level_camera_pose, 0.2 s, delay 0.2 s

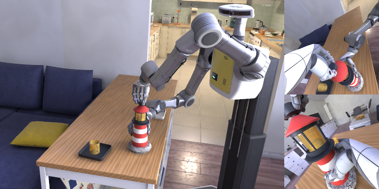R 20 730 1331, 0 47 -88, -100 0 0, 72, tips 11 5 134, 25 92 136, 7 94 136, -11 94 131. L 22 549 1328, 0 100 0, 43 0 -90, 22, tips 15 -31 134, 24 -70 135, 6 -69 135, -11 -64 132. Base. Camera 829, 2 36 93, 100 -4 0
R505683583500547412400500500072t500500500i500500500m500500500r500500500 L505637582500600500543500410022t500500500i500500500m500500500r500500500 B500500500

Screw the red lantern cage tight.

R505683583500547412400500500057t501536496i498480498m500489499r501494499 L505637582500600500457500410007t502469488i498519493m500508497
